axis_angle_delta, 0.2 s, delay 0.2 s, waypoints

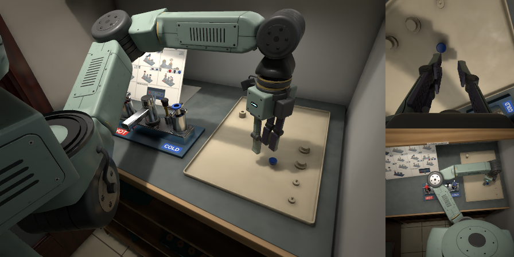R 582 -161 61, -1 1 -100, -90 43 1, 28. Base. Camera 190 -288 403, 61 53 -59, 61 -79 -9

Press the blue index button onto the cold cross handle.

position: 0.5 -2.6 -1.4; rotation: -0.88 -0.16 -0.46 0.6
base: -0.1 0.0 0.0
